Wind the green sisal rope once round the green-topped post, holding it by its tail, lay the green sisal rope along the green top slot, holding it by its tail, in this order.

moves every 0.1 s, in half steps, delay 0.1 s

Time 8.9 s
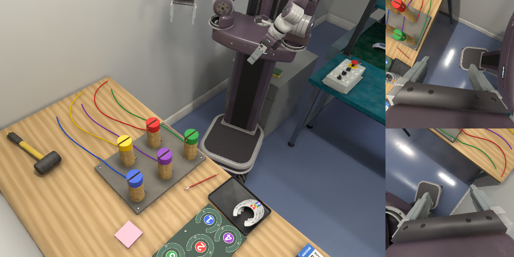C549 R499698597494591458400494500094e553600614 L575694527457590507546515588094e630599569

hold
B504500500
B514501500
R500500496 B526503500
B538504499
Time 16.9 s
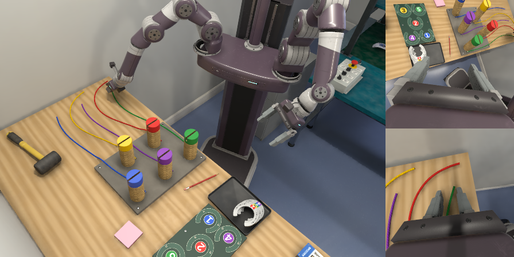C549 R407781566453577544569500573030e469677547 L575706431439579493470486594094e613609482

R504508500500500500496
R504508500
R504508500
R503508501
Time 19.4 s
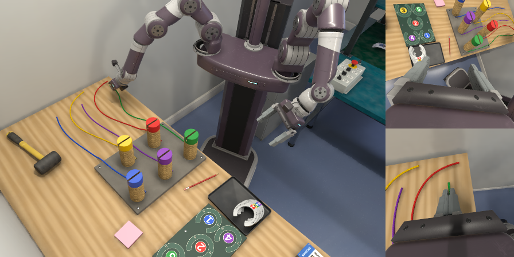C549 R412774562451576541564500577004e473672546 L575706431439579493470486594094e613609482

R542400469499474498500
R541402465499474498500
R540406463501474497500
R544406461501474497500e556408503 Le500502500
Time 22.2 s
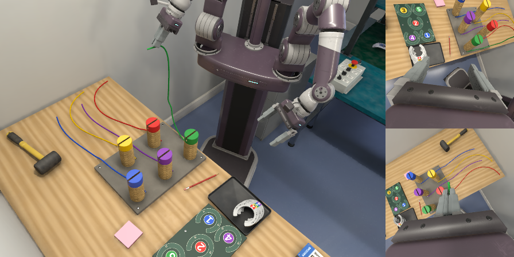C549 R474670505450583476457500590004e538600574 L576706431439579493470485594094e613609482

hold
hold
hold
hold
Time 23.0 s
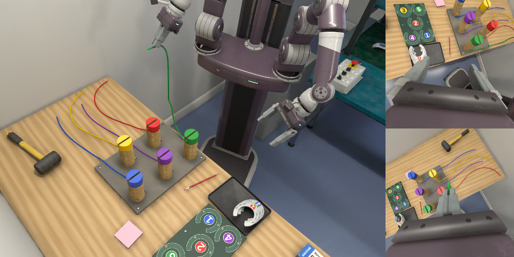C549 R475668502450583475454500589004e538600574 L576706431439579493470486594094e613609482

R516448417498474501500
R509450405497472502500
R502456397495472503500
R498466395495474503500
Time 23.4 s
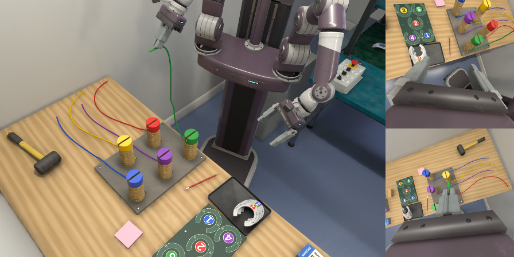C549 R477658483455582466439499579004e532598567 L576706431439579492470486594094e613609483

R500476394493478504500
R507486394492488505500
R517494395492496505500
R529502399493498504500
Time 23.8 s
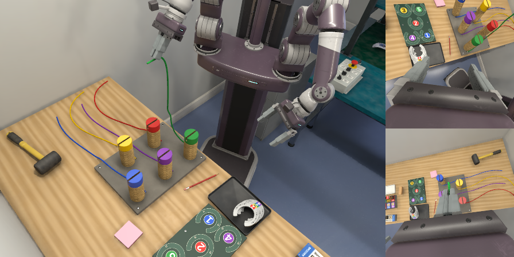C549 R478653460457580458430500571004e526598551 L576706431439579492470486594094e613609483

R541508403493498504500
R555514411493500504500
R567518422493500504500
R579524438
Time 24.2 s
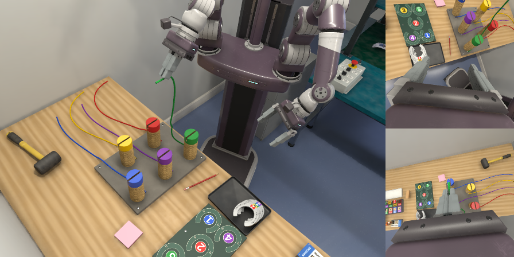C549 R488656439454577455430500571004e525602534 L576706431439579493470486594094e613609483

R588526452
R595530467
R600534482
R600534501
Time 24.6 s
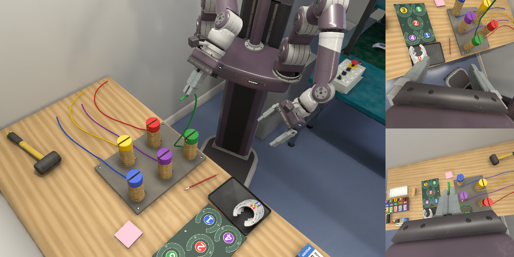C549 R508662429453575454430500571004e530606524 L576706431439579493470485594094e613609483

R597536519501498497500
R593538536502500496500
R586538550504500495500
R576538565504500495500
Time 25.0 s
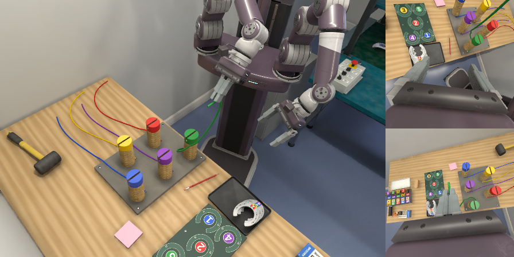C549 R529670433454576454429500571004e538607523 L576706431439579493470485594094e613609483

R563538578506500494500
R549540590507500493500
R535540596507500493500
R519542602507500493500
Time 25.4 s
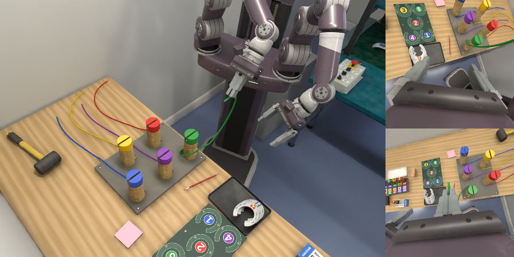C549 R543680453457579456429501570004e541604534 L576706431439579493470485594094e613609482

R504542604507502493500
R484540602510502494500e478480552
R468540600510500494500e473480550 Le501498497
R454540595507500493500
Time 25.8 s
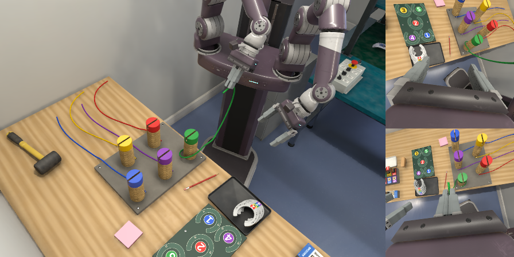C549 R542688471461583460429501570004e538601542 L576706431439579493470485594094e613609482

R441536587506502494500
R427532576507502496500
R417530567505502497500
R406526550
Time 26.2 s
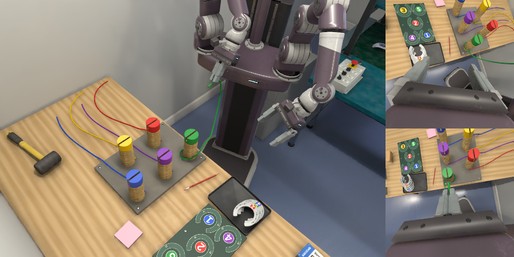C549 R529696489465586463429501570004e531599555 L576706431439579493470485594094e613609482

R398522533
R393514518e501508521
R393502503499500506500
R398478488
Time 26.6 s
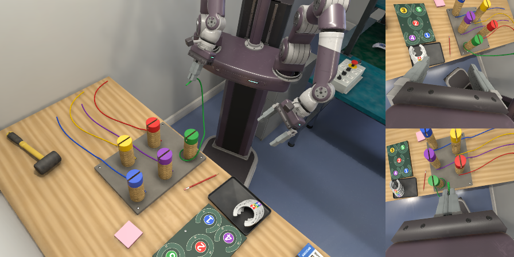C549 R507701494466587464429501570004e529599562 L576706431439579493470485594094e613609482

R412452477497502507500
R437424471495502508500
R463408471
R482416476498500504500
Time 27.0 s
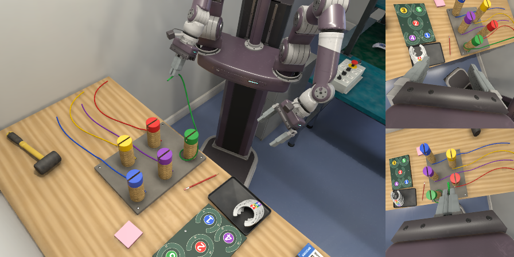C549 R491689489463585462429500571004e530598562 L576706431439579493470485594094e613609483

R494440483
R497466492
hold
hold
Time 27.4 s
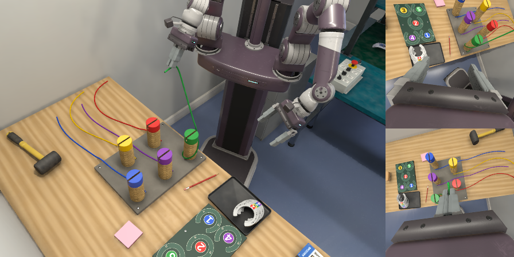C549 R490679485462584462429500571004e531598566 L576706431439579493470485594094e613609483

hold
hold
R504496500
R508494497
R510494496
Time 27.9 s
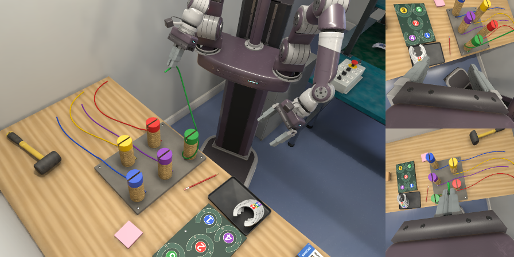C549 R490678485462584462429500571004e531598566 L576706431439579493470485594094e613609483

R510494496
R508494497
R508494497
R508492497
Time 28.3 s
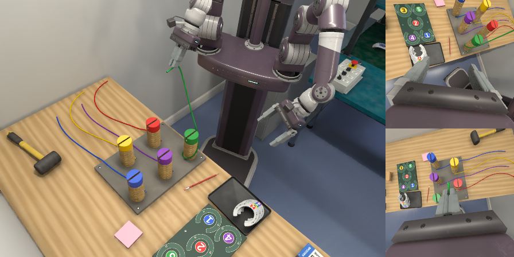C549 R492677484462584462429500571004e531598566 L576706431439579493470485594094e613609483

R508492497
R508492497
R507492496
R506490499
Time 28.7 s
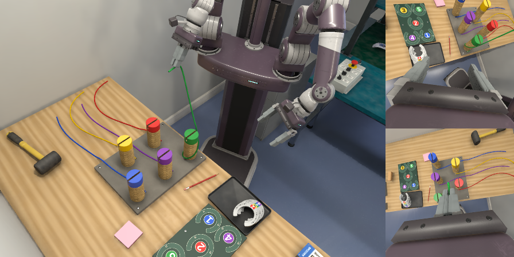C549 R494676482462584462429500571004e530598566 L576706431439579493470485594094e613609483

R504490500
R501488502
R499488503
R498488504
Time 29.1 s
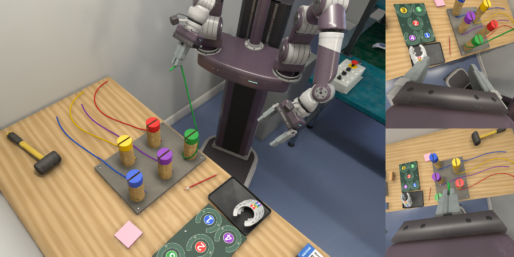C549 R494674482462584462429500571004e530598566 L576706431439579493470485594094e613609483

R496488505
R496488505
R501500502
hold
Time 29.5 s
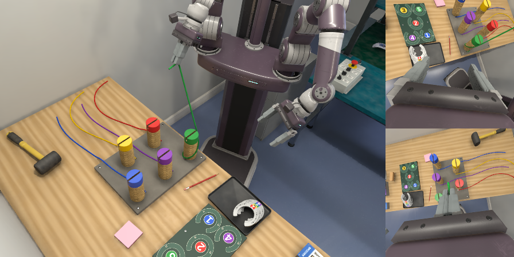C549 R494673482462584462429500571004e531598567 L576706431439579493470485594094e613609483

hold
R500498504
hold
hold
R484502486498500501500
